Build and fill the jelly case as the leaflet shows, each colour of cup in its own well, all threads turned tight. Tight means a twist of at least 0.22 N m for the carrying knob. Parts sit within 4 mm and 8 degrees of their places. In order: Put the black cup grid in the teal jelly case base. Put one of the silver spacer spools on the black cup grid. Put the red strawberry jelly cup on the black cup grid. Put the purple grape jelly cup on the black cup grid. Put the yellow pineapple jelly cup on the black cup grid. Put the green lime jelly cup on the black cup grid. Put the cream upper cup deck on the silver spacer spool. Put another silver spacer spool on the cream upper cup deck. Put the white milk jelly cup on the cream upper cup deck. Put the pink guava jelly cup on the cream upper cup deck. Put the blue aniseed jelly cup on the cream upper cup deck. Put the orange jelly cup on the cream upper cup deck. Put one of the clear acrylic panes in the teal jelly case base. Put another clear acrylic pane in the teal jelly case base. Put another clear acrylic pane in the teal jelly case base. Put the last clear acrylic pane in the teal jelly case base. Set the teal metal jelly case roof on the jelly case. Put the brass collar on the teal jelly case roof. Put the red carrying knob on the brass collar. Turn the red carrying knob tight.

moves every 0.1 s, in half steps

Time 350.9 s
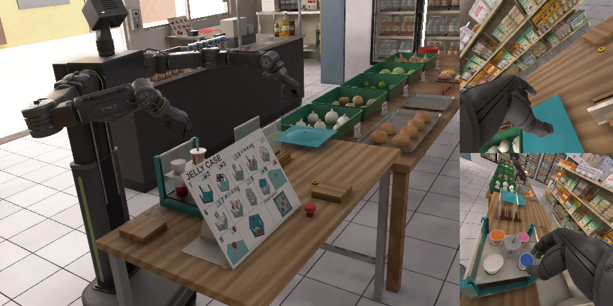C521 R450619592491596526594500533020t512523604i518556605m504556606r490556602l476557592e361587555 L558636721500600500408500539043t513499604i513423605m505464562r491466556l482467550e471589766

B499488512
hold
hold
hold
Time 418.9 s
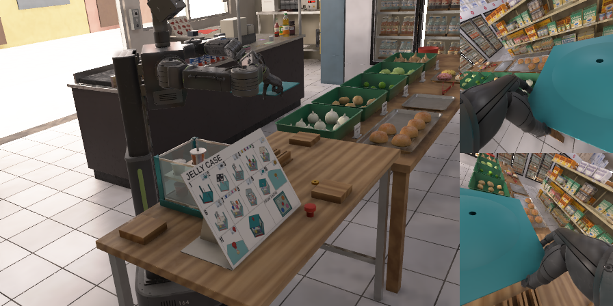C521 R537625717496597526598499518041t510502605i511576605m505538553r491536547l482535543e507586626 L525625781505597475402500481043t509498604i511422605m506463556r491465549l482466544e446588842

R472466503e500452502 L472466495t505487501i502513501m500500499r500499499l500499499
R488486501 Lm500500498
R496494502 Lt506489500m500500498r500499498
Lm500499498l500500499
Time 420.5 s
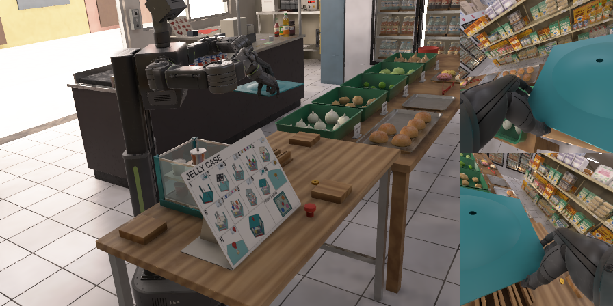C521 R532621694501597526600500497041t510502605i511576605m505538553r491536547l482535543e485580611 L533621759499597474400500503041t509497604i510424605m506462553r492464547l481465543e471587836

Rt508508501 Lt506497501i502503501m500501502r500501502l501501502 B501505436
Li502504501m500501503r500501503 B500505432
Lt505491500i502509501 B500505428
Lt505488500i502513501m499500500r500500499 B500506424
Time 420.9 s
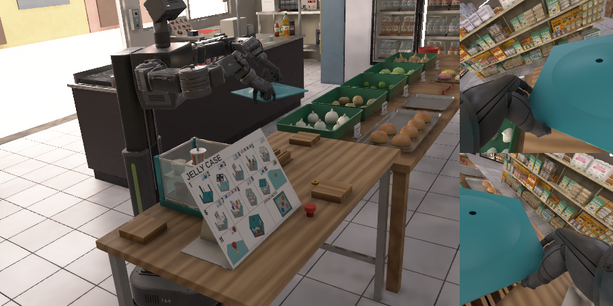C521 R525621673506597525597500477041t510502605i511576605m505538553r491536547l482535543e463580601 L540621736494597475403500523042t509497604i510422605m506463556r492465550l482466545e494587824

Lm500499498r500499498l500499499 B501506421
B501506419
Lt506493501i503508501l500499499 B501507418
Lt505495501i502506501 B500507417
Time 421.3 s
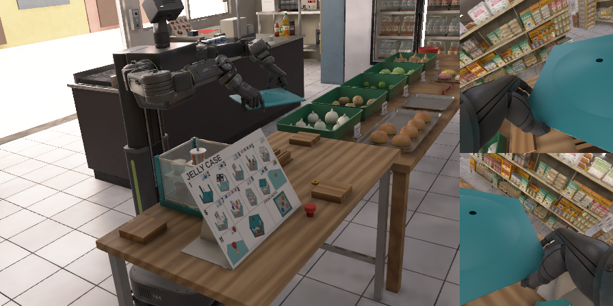C521 R512621650512597523589500454042t510502605i511576605m505538553r491536547l482535543e434580595 L542621708488597477411500546040t509496604i510424605m506462554r492464548l482465544e519587804

Lt505497501i502504501 B500507416
Lt505494501i502507501m500501501r500501501l500501501 B500506415
Lt506489501i503512501 B501506416
Lt506488500m500500499r500500499l501500500 B501506417
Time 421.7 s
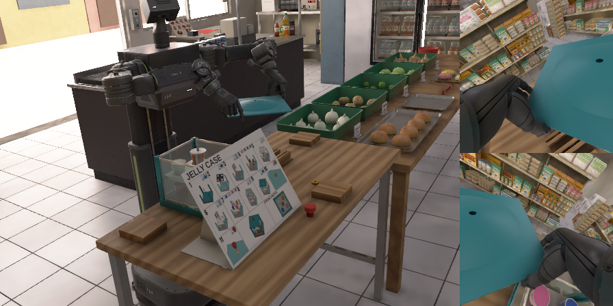C521 R496621633517597520576500435042t510502605i511576605m505538553r491536547l482535543e403580597 L537621682483597480424500565042t509497604i510423605m506463554r492465548l482466544e538587778

Lt505488500i502512501l500499499 B500507419
B500507421
B501506424
Lt505491501 B501505427
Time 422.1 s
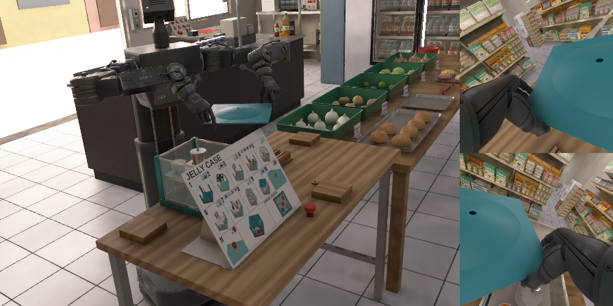C521 R471621617521597514556500417042t510502605i511576605m505538553r491536547l482535543e376580606 L524621654478597486444500583040t509495604i510424605m506462553r492464547l481465543e550587749

Lt506492501i503510501 B500505431
Lt506493501i503509501 B500505435
Lt506490500i503511500 B500505440
Lt505489500 B500505445
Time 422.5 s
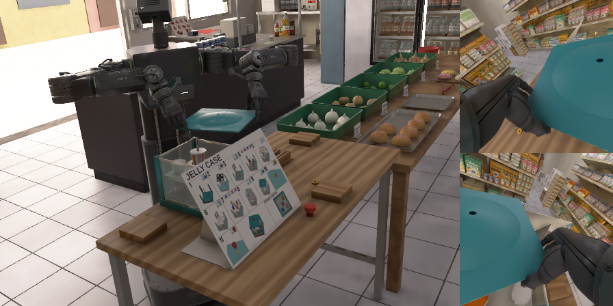C521 R450621610524597510538500408042t510502605i511576605m505538553r491536547l482535543e355580618 L510621635476597490462500592041t509497604i511424605m506462553r492464547l481465543e554587724

Lt505488500i502511501 B500504450
Lt505492500i502508501 B500503456
Lt505495501i502505501 B500503462
Lt505497501i502504501m500500501r500500501 B500503469
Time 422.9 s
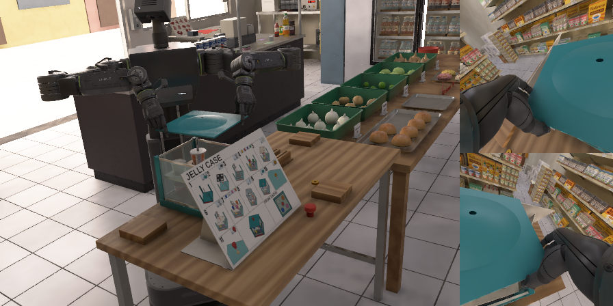C521 R436621608525597507525500403042t510502605i511576605m505538553r491536547l482535543e343580629 L498621624475597494474500597040t509496604i510424605m506462553r492464547l481465543e554587706

Lt505498501i502503501m500500502r500500502l501501501 B500502475
Li502503501m500501503r500501503l501501502 B500501482
Lt505493501i503508501 B500501489
Lt505488500i503513500m500500501r499500500
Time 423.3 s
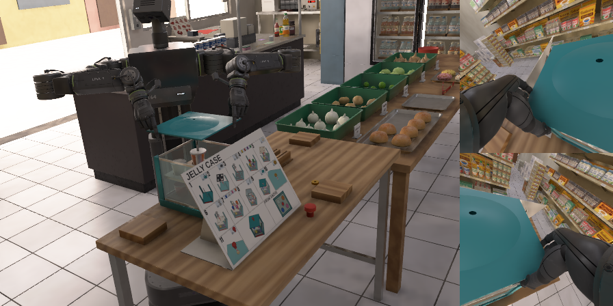C521 R430621607525597505520500402042t510502605i511576605m505538553r491536547l482535543e338580634 L493621620475597495480500598042t509497605i510422605m506463556r492465550l482466545e554587699

Li503513501m500499498r500499498l500499499
hold
Lt505493500i502507501m500500498r500499498l500499498
Lt505496501i502505501l500500499
Lt505498501i502504501m500500501r499500500l500501500
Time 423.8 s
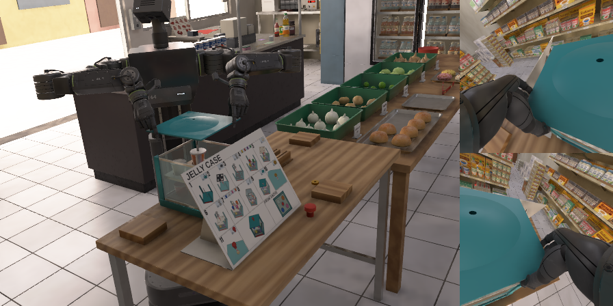C521 R430621607525597505520500402042t510502605i511576605m505538553r491536547l482535543e338580634 L493621620475597495480500598041t509497604i511423605m506463554r492464548l482465543e554587699

Lt504498501i502503501m500500502r500501502l500501502
Lt504495501i502505501m500500503
Lt505490501i503511501m500500501
Lt505488500i503513500m500500499r500500499l501500499
Lm500500498r500499498
Lt505489500m500500498l500499498
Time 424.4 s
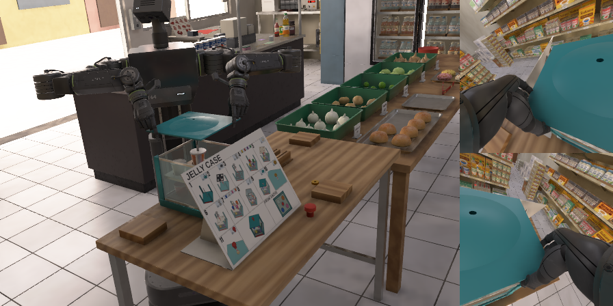C521 R430621607525597505520500402042t510502605i511576605m505538553r491536547l482535543e338580634 L493621620475597495480500598038t509495604i511426605m506463554r492464548l482466544e554587699

Lt505493500i502506501m500500498
R500510506 L498510502t505496501i502503501m500500499
R501530512500504500500e508496496 L496530504500504500500t505498501i502502501m500500501r500500501l500500501
R503550516e510502494 L496550504500506500500t504499501i502502501m500500502r500501502l501501502
R507558518500506500500e516512491 L498560504500508500500t504499500i502502500m500501503l501501503
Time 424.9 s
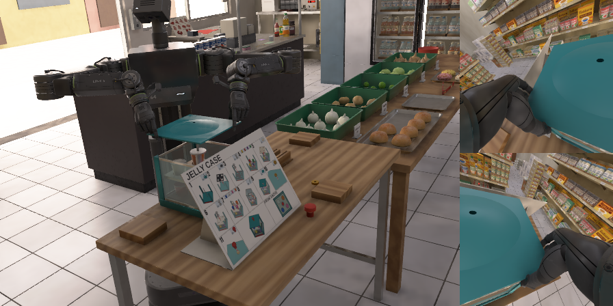C521 R430625608525597505518500402042t510502605i511576605m505538553r491536547l482535543e338580634 L493625620474597496482500598042t509497605i511423605m506463554r492464549l482465544e554588700

R507550518500506500500e514520491 L500552504t504494500i502507501r500501502
R505530512 Lt504489500i502512501r499500500l501500500
Li502511501m500499498r500499498l500499498
Lt505494501i502507501m500500498l500500498
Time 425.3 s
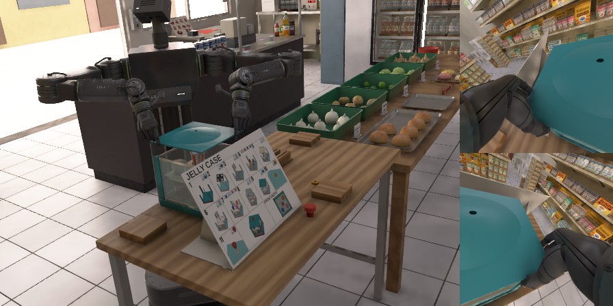C521 R430632610525597504516500401042t510502605i511576605m505538553r491536547l482535543e339582633 L494632621474597496483499599039t508496604i510424605m506463556r491465549l482466545e554590701

R502500504 L492500504500502500500t505496501i502504501m500499498l500500499
Lt505498501i502503501m500500501r500500501l500500501
Lr500501502
R502500504 Lt506492501i503509501
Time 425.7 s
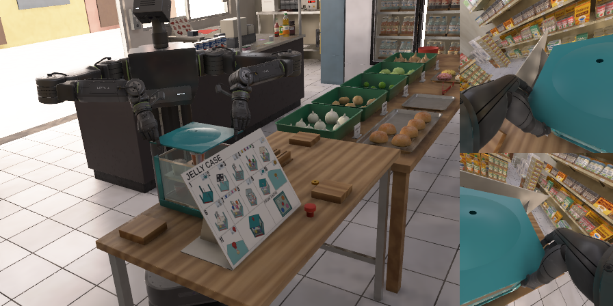C521 R430632610525597504516500401042t510502605i511576605m505538553r491536547l482535543e340583633 L494632621474597496484499599042t508497604i510423605m506463555r492465549l482465545e554590701

R500502504 L492500504t505488500i503513500m500500499r500500499
R498504504 L490502504l500500499
R500504502498500500500 L490504504i503511501m500499498r500499498l500500498
Lt505493500i502506501
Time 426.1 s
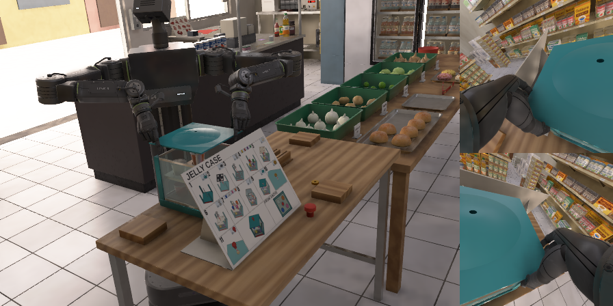C521 R430633610525597504516500401042t510502605i511576605m505538553r491536547l482535543e339583633 L494633621474597496484499599038t509495604i510425605m506463554r492464548l482465544e554590701

R502498502 Lt505496501i502504501m500500499
Rt506508500 Lt505498501i502503501m500501501l501500501
Lt505499501i502502501m500501502r500501502
Lm500501503l500501502
